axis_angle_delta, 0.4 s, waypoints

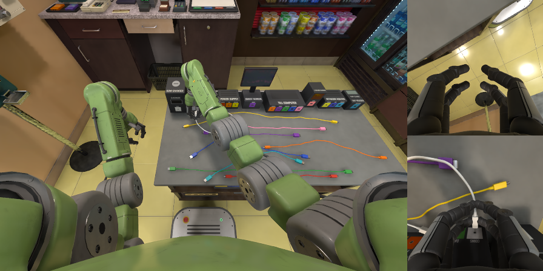R 618 44 41, -6 -1 -100, -4 100 0, 0, tips 18 -4 147, 18 5 147, -18 10 146, -18 -11 146. L 452 312 80, -2 -3 -100, -87 50 0, 21, tips 18 18 147, 18 -18 146, -18 -18 147, -18 18 147. Base. Head 0 58. Camera 104 2 660, 53 0 -85, 0 -100 0

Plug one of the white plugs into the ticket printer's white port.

right position: 0.8 0.0 0.1; rotation: 0.47 -0.23 -0.85 0.2; thumb: 0.0 3.2 -2.3; index: 0.0 -4.2 -3.4; middle: 0.0 -4.2 -3.0; ring: 0.0 4.3 -3.1
left position: -0.1 0.0 0.0; rotation: 0.99 -0.10 0.04 0.1; gripper: 2.1; thumb: 0.0 0.1 0.0; index: 0.0 0.0 0.0; middle: 0.0 0.0 0.0; ring: 0.0 0.0 0.0
base: 0.0 0.0 0.0
head: -0.2 -0.1
